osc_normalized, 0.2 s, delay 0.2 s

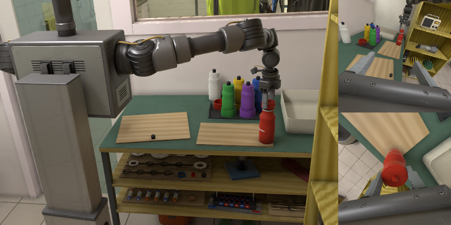R 444 -685 198, 0 0 -100, 91 -42 0, 57. L 399 14 279, 18 -97 -18, -98 -18 0, 96. Base. Camera -1033 -645 830, 88 25 -41, 24 -97 -7

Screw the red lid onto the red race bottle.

[0.004, 0.001, -0.059, 0.000, 0.002, -0.042, 0.15, 0.000, 0.000, 0.000, 0.000, 0.000, 0.000, -0.74, 0.000, 0.000, 0.000]
